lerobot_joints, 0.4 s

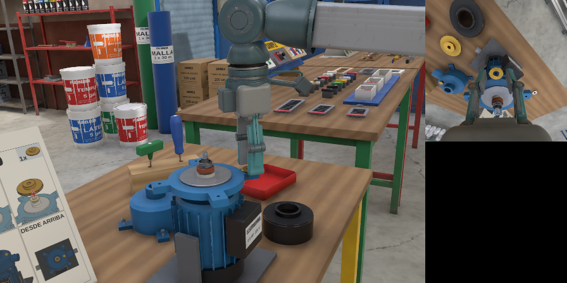R joints -9 96 134 134 0 -96 -36, 765 113 207, 0 0 -100, -70 71 0, 40. Torso joints 613. Base. Camera 490 680 451, 50 -81 -31, -86 -51 -5
{"j1.pos": -8.9, "j2.pos": 95.7, "j3.pos": 134.2, "j4.pos": 134.2, "j5.pos": 0.1, "j6.pos": -95.9, "j7.pos": -35.9, "grip.pos": 41, "t1.pos": 612.7, "forward.pos": 0.0, "left.pos": 0.0, "turn_left.pos": 0.0}

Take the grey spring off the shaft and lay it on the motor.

{"j1.pos": -11.3, "j2.pos": 99.8, "j3.pos": 160.4, "j4.pos": 160.4, "j5.pos": 0.1, "j6.pos": -100.0, "j7.pos": -33.5, "grip.pos": 36, "t1.pos": 612.6, "forward.pos": 0.0, "left.pos": 0.1, "turn_left.pos": 0.0}
